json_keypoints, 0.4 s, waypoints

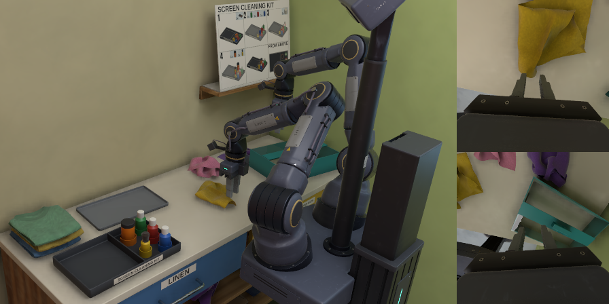R 453 -320 191, 0 0 -100, 34 -94 0, 34. L 393 -15 56, 0 0 -100, 19 -98 0, 27. Base. Camera -549 1070 854, 61 -68 -41, -72 -69 7
{"right": {"points": [453.3, -319.8, 311.2, 443.5, -294.5, 191.2, 462.1, -345.3, 191.2]}, "left": {"points": [393.0, -15.7, 176.2, 396.9, -38.6, 56.1, 388.1, 7.7, 56.2]}, "base": [0.0, 0.0, 0.000]}

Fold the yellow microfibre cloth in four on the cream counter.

{"left": {"points": [388.1, -16.6, 146.2, 391.1, -39.5, 26.2, 384.3, 7.1, 26.3]}, "base": [-0.1, 0.0, 0.000]}
